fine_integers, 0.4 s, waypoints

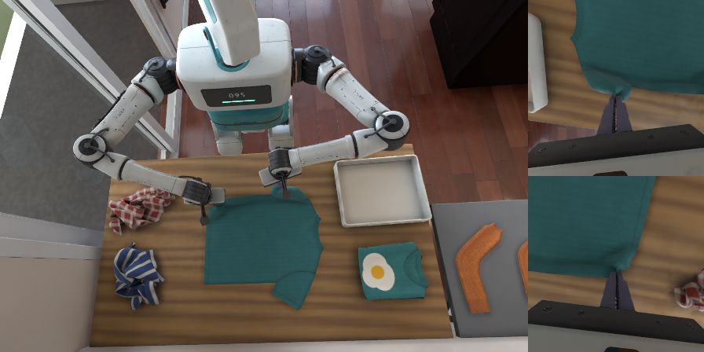R 392 -136 846, -11 0 -99, 1 -100 0, 3. L 343 117 888, -5 0 -100, 31 -95 -1, 4. Base. Camera 635 118 1899, -30 -6 -95, 3 100 -7
39150,-13581,84598,31357,132,-1728,298,34347,11748,88793,-30963,-4887,740,368,0,0,0

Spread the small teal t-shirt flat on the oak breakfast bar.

40932,-13649,85959,31278,133,-2575,159,38373,11724,91507,-31107,-2958,993,554,25,-2,7
